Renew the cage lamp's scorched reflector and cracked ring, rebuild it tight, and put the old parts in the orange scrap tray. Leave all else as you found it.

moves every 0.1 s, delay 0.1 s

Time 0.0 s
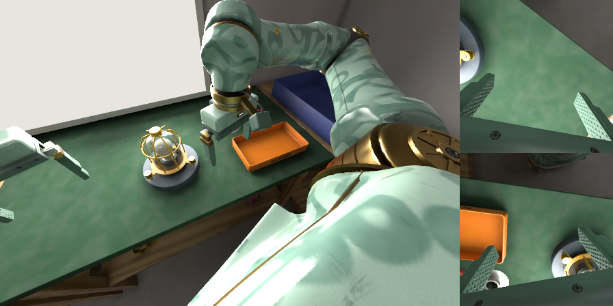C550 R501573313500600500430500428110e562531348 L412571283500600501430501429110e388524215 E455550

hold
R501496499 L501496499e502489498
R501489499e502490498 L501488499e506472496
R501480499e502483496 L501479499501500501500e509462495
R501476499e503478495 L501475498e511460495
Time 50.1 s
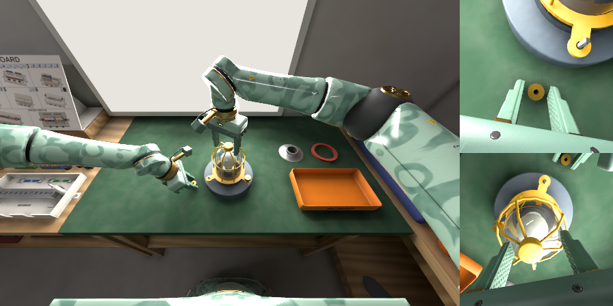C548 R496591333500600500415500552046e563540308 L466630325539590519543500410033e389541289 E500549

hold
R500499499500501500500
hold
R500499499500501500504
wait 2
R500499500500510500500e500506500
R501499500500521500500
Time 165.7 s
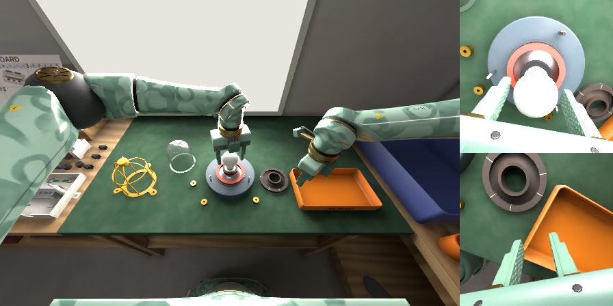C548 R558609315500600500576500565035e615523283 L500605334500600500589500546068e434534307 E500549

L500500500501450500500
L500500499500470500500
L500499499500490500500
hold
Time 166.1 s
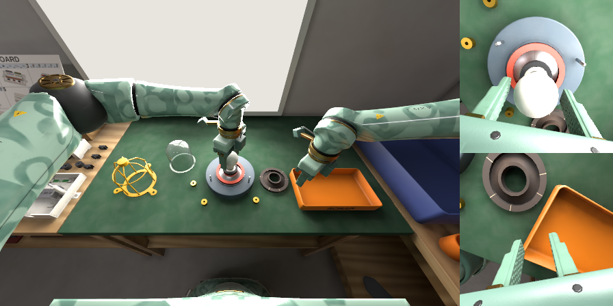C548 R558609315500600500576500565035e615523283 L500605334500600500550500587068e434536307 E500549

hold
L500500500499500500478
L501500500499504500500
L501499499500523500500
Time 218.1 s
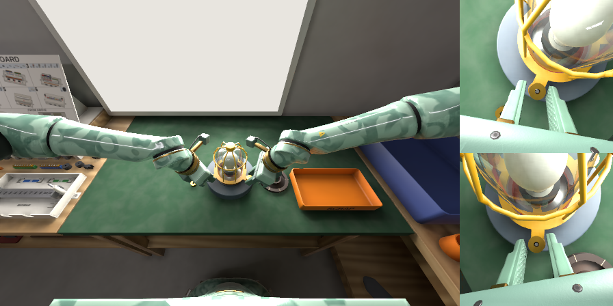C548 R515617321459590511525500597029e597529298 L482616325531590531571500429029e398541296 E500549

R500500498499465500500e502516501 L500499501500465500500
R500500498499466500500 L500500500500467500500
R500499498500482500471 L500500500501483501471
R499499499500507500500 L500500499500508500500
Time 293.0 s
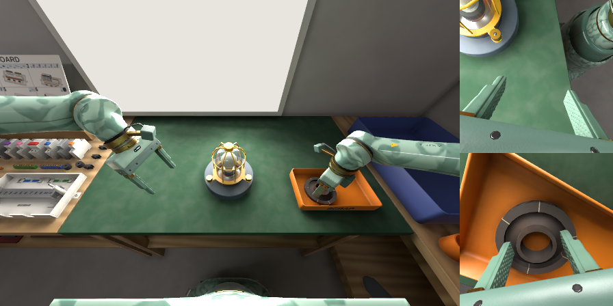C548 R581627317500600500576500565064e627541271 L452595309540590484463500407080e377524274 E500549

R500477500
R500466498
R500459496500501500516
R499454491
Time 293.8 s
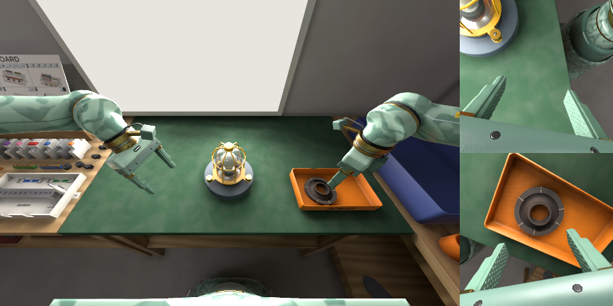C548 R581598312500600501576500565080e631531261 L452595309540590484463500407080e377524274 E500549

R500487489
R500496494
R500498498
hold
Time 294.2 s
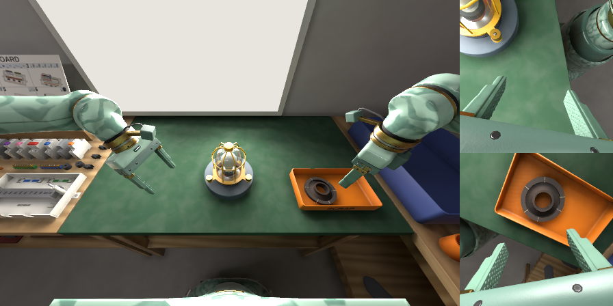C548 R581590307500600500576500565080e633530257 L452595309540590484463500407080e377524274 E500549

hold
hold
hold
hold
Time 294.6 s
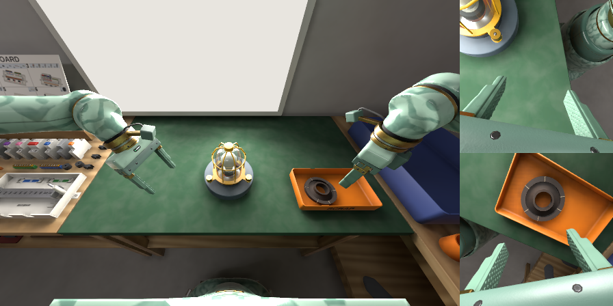C548 R581590307500600500576500565080e633530257 L452595309540590484463500407080e377524274 E500549

hold
hold
hold
hold
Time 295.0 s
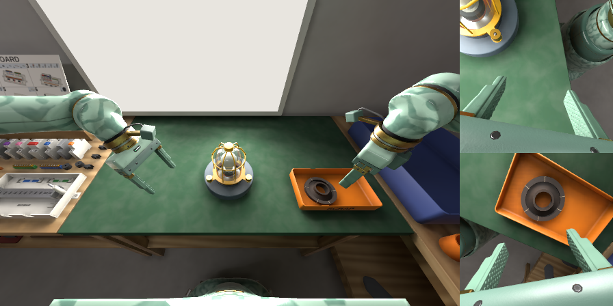C548 R581590307500600500576500565080e633530257 L452595309540590484463500407080e377524274 E500549

done
